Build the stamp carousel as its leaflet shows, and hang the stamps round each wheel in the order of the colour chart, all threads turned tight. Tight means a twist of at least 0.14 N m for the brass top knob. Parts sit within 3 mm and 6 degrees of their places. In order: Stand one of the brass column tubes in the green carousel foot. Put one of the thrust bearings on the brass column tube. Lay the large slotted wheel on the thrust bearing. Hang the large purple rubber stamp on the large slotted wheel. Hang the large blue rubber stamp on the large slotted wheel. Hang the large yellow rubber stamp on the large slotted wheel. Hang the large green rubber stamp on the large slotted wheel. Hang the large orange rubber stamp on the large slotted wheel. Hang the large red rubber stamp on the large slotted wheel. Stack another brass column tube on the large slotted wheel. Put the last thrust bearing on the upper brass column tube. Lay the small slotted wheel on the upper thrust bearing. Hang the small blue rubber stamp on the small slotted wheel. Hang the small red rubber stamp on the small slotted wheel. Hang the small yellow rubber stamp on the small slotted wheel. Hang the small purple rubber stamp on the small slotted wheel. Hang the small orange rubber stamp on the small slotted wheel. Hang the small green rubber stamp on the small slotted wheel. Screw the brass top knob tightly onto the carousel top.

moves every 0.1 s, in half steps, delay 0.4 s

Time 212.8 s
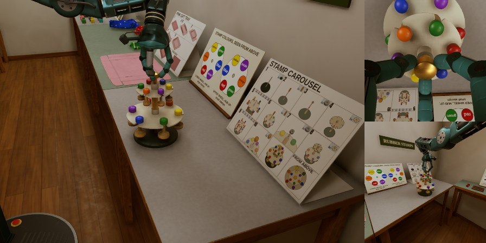C529 R480587485500600501521499598026t500479652i519511652m483510652e418531488

R499502498500388500500
R499502498500388500500i499500500
R499500498500388500500
R499500498499402498500t500503501i501501501m502499501
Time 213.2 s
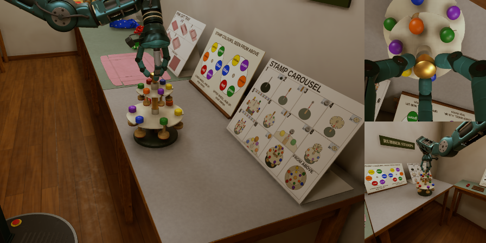C529 R480586485500600501465499594029t500477652i520512652m482511652e411544487

R501500497499446498500t500502499i498499499m502499499
R500500500500498500500t500505498i492495497m507496497
R500502500501554502500t500506496i489494495m510494494
R500502500501594502500t500505498i492496497m509495496
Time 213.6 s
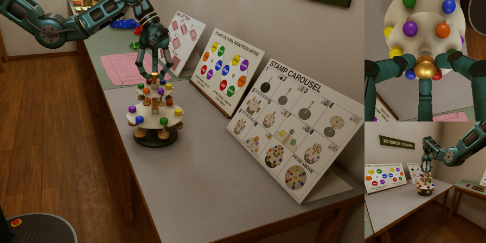C529 R479586485499600501407498537029t500477652i520512652m482511652e404554482

R500500500500610500500
R500500500500612500500t500506498i492495496m509494496
R501500502500612500500t500507497i490494495m511493494
R501500502498612501500t500508497i489494495m512493494
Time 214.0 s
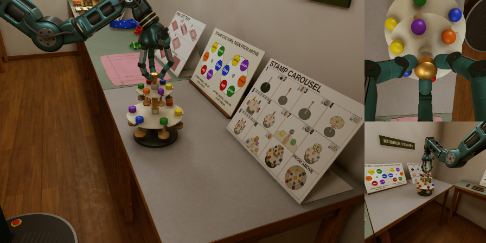C529 R479586485499600500405499530025t500479651i519511651m482510652e403554481

R499500503498608501500
R501500502500598500500
R501500502500560500500m511493494
hold
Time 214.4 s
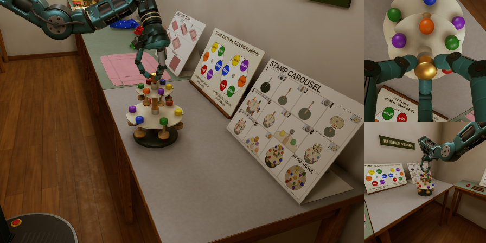C529 R479587485500600502457498590025t500480651i519511651m483510651e410545486

Rt500506497i491495496m509494495
Rt500507497i490494495m510493495
Rt500505498i492496497m508495496
Rt500502499i498499499m502498499
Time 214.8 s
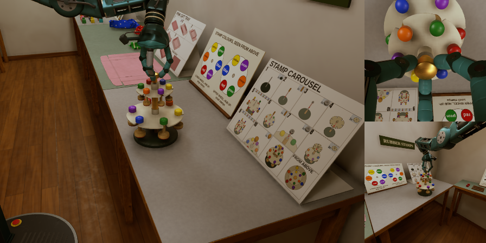C529 R479587485500600501521499598024t500480651i518511651m483510651e418530488

R501500502500488500500t500499500i501500500m499500500
R501500502500450500500t500499500m499501500
R499500503500412500500
R498500501500394500500
R499500498500390500500
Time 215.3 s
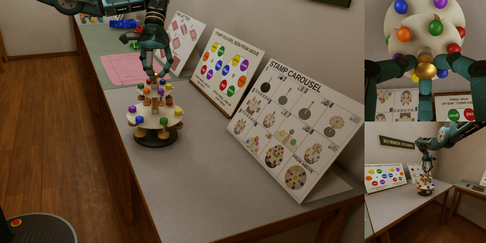C529 R479586485500600501521499598026t500479651i519511652m482510652e419530488

R499500498499388498500
R499500498499388498500
R499500498500390500500
R501502497500396500500t500498501i502501501m500500501
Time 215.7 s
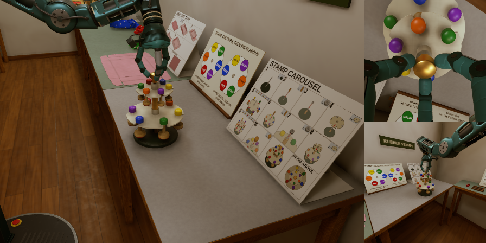C529 R480586485499600501459498591028t500477652i520511652m482511651e411543487

R502500499502436499500t500501500i499499500m501499500
R500500500502486499500t500505498i493496497m506496497
R499502498500544500500t500509496i488493494m512493494
R500502500500588500500t500508497i488493494m512493494
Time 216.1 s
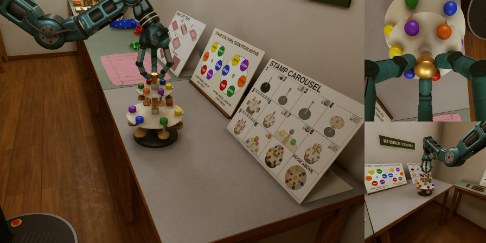C529 R479586485499600500405499532028t500477652i520512652m482511651e404553482

R500500500500608500500
R500500500500612500500
R501500502499612503500
R501500502499612503500
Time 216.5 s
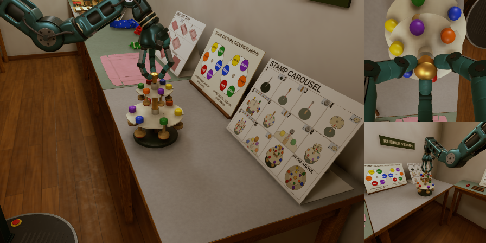C529 R479587485499600501407499536025t500480651i518511651m482510651e403555481

R499500503498610501500
R499500503500604500500t500505498i491495497m509495496
R501500502500566500500t500502499i497498499m503498499
R501500502500520500500t500499500i501500500m499500500
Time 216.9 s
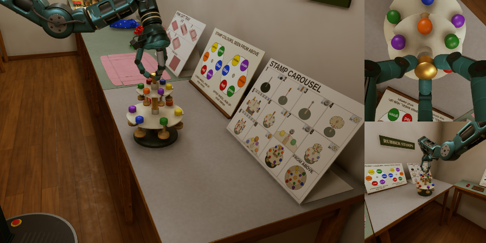C529 R479587485500600502462498592024t500480651i519511651m483510651e409546486

R499500503501464502500
R499500503501418502500
R498500501500396500500
R500500500500390500500
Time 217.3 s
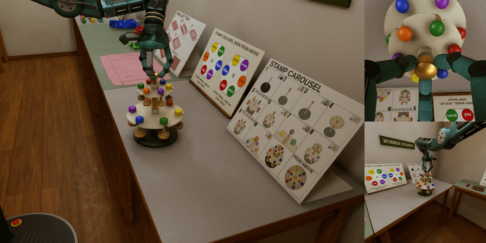C529 R479587485501600501520499598026t500479651i519511651m483510651e418532488

R500500500500388500500
R499500498500388500500t500502500
R499502498499388498500t500502499
R499502498499392498500t500498501i502501501m499501501
